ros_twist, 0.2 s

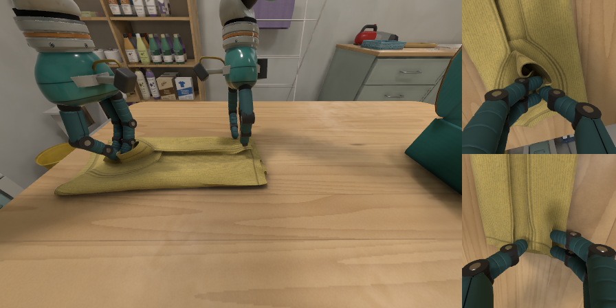R 462 -23 36, -29 -4 -96, 95 13 -29, 28, tips 0 -23 145, 12 22 146, -12 22 146. L 410 205 38, -9 1 -100, -96 26 9, 0, tips 0 8 145, 12 -3 147, -12 -4 146. Base. Head 0 40. Camera 193 0 209, 77 0 -64, 0 -100 0

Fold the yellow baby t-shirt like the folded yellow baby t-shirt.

right_twist: {linear: {x: -0.035, y: -0.004, z: 0.001}, angular: {x: 0.00, y: 0.02, z: -0.08}}
right_gripper: {position: 0.028}
right_thumb: {thumb_x: 0.000, thumb_y: 0.000, thumb_z: 0.000}
right_index: {index_x: 0.000, index_y: 0.000, index_z: 0.000}
right_middle: {middle_x: 0.000, middle_y: 0.000, middle_z: 0.000}
left_twist: {linear: {x: -0.012, y: -0.002, z: 0.001}, angular: {x: -0.04, y: 0.00, z: -0.18}}
left_gripper: {position: 0.000}
left_thumb: {thumb_x: 0.000, thumb_y: 0.000, thumb_z: 0.000}
left_index: {index_x: 0.000, index_y: 0.000, index_z: 0.000}
left_middle: {middle_x: 0.000, middle_y: 0.000, middle_z: 0.000}
cmd_vel: {linear: {x: 0.000, y: 0.000}, angular: {z: 0.00}}
head: {pan: 0.00, tilt: 0.00}
